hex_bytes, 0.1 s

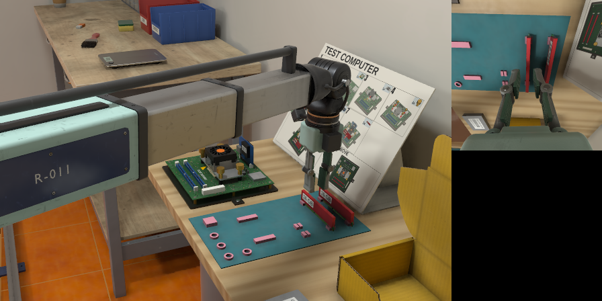R 187 552 1038, -3 100 0, 90 3 43, 22. Base. Camera 628, 0 42 91, 100 1 0

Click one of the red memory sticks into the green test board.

7FD80080E7E77FA81CC4A800800800
